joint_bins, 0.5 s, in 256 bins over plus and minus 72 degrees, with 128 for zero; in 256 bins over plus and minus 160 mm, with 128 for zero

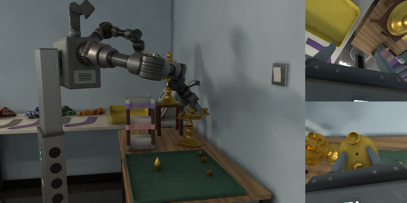R joints 60 72 -68 110 -52 -35 120, 568 -482 266, 63 -9 -77, -14 -99 0, 58. L joints 124 22 -125 84 -72 33 148, 588 243 438, 0 0 -100, 0 -100 0, 110. Torso joints 845. Base. Camera -354 -1553 545, 50 85 -16, 86 -51 0

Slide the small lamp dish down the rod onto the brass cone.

145 111 130 122 110 139 123 145 128 128 128 128 128 128 128 255 128 128 128 128
